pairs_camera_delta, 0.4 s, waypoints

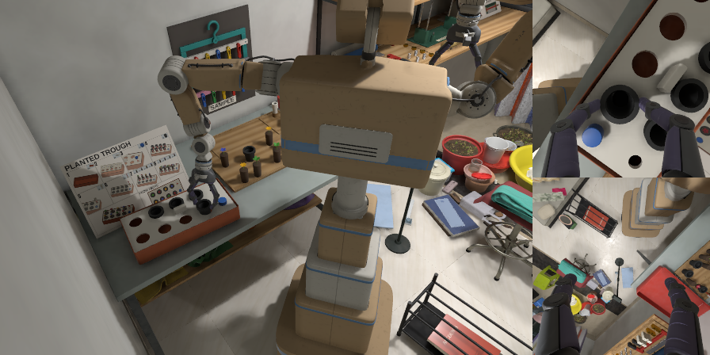R 603 -347 1252, 5 75 66, -95 -17 27, 126, tips 0 -74 146, 0 74 147. L -236 97 1461, -7 91 41, -94 -21 29, 51, tips 0 32 146, 0 -35 146. Base. Camera 1127, -5 -75 -66

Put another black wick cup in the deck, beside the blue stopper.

R: position x=-1 y=+0 z=+0 rotation rx=+0.0 ry=-0.1 rz=+0.1 | L: position x=+8 y=+14 z=+8 rotation rx=+0.1 ry=+0.4 rz=-1.1 grip=-15 thumb thumb_x=+0 thumb_y=-11 thumb_z=-2 index index_x=+0 index_y=+20 index_z=-4 | base forward=+0 left=+0 turn_left=+0.0
